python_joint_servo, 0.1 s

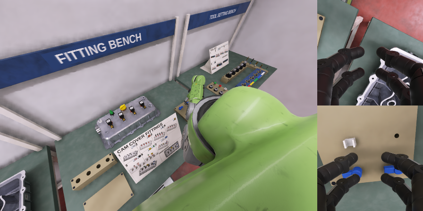R joints 55 25 38 29 144 112 4, 394 -639 81, 0 1 -100, 10 100 1, 33, tips 19 -25 146, 18 24 147, -18 24 147, -18 -25 146. L joints 76 -51 90 72 56 -143 -86, 152 489 167, 0 0 -100, -41 91 0, 16, tips 18 16 147, 18 -16 147, -18 -16 147, -18 17 147. Torso joints 847. Base. Head -38 52. Camera 91 -48 814, 49 -38 -78, -61 -79 0
right.servo_j([0.957, 0.431, 0.659, 0.509, 2.509, 1.956, 0.071])
right.gripper.move(0.033)
right.move_thumb(0.019, -0.025, 0.146)
right.move_index(0.018, 0.024, 0.147)
right.move_middle(-0.018, 0.024, 0.147)
right.move_ring(-0.018, -0.025, 0.146)
left.servo_j([1.331, -0.890, 1.570, 1.250, 0.982, -2.501, -1.493])
left.gripper.move(0.016)
left.move_thumb(0.018, 0.016, 0.147)
left.move_index(0.018, -0.016, 0.147)
left.move_middle(-0.018, -0.016, 0.147)
left.move_ring(-0.018, 0.017, 0.147)
torso.move(0.847)
base.move(0.000, 0.000, 0.000)
head.move(-0.662, 0.900)

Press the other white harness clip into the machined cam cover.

right.servo_j([1.024, 0.480, 0.588, 0.477, 2.546, 1.875, -0.026])
right.move_middle(-0.018, 0.024, 0.146)
left.servo_j([1.330, -0.890, 1.569, 1.250, 0.980, -2.500, -1.493])
left.gripper.move(0.017)
left.move_thumb(0.019, 0.016, 0.147)
left.move_index(0.018, -0.017, 0.147)
